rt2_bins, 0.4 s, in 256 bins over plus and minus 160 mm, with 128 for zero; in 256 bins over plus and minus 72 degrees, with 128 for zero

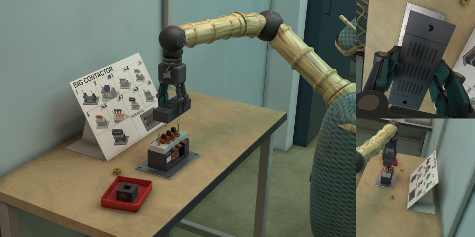R 677 81 210, -1 -1 -100, 100 -8 -1, 57. Camera -101 1670 937, 39 -83 -40, -90 -44 1

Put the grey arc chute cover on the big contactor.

0 130 138 108 128 128 128 152
